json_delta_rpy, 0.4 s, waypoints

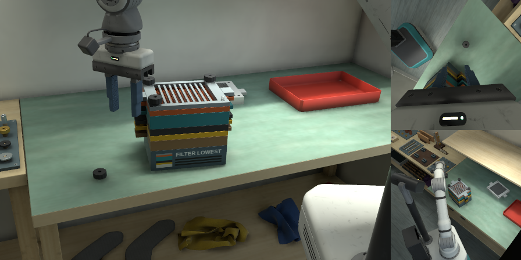R 242 566 959, 0 0 -100, 43 90 0, 42. Camera -539 426 1302, 90 0 -45, 1 -100 3

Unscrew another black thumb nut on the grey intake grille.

{"arm": {"position": {"x": 18.9, "y": -41.8, "z": 44.2}, "rotation": {"roll": -0.3, "pitch": 0.0, "yaw": -25.4}}}
